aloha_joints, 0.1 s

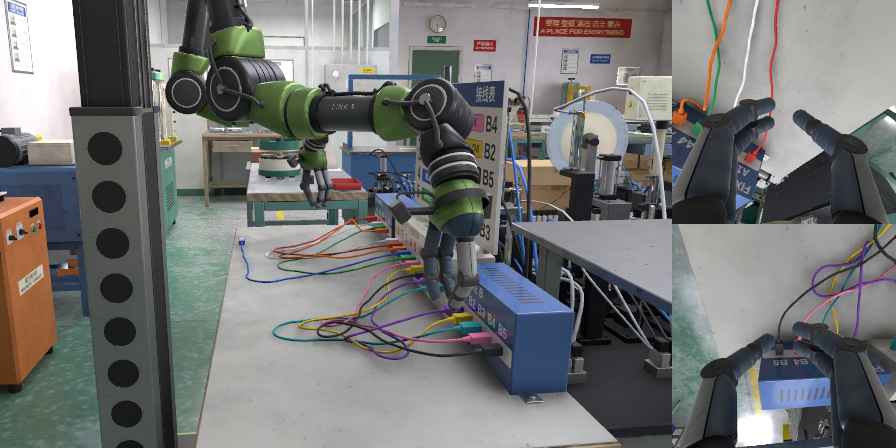R joints 42 9 82 -24 -65 -134, 417 -567 133, 0 9 -100, -12 99 9, 19, tips 0 -19 145, 12 18 147, -12 17 147. L joints 1 -19 106 -31 -103 -61, 316 271 106, 8 -6 -100, -54 84 -9, 19, tips 0 19 145, 12 -18 147, -12 -18 147. Torso joints 816. Base. Camera 183 -1253 383, 12 97 -22, 99 -12 0
[0.022, -0.325, 1.845, -0.537, -1.804, -1.061, 0.15, 0.000, 0.019, 0.145, 0.012, -0.018, 0.147, -0.012, -0.018, 0.147, 0.733, 0.161, 1.428, -0.421, -1.134, -2.334, 0.15, 0.000, -0.019, 0.145, 0.012, 0.018, 0.147, -0.012, 0.017, 0.147, 0.816, 0.000, 0.000, 0.000]

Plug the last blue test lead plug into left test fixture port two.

[0.033, -0.470, 1.871, -0.372, -1.918, -0.690, 0.15, 0.000, 0.018, 0.145, 0.012, -0.018, 0.147, -0.012, -0.018, 0.147, 0.733, 0.162, 1.427, -0.421, -1.133, -2.333, 0.15, 0.000, -0.018, 0.145, 0.012, 0.018, 0.147, -0.012, 0.017, 0.147, 0.816, 0.000, 0.000, -0.001]
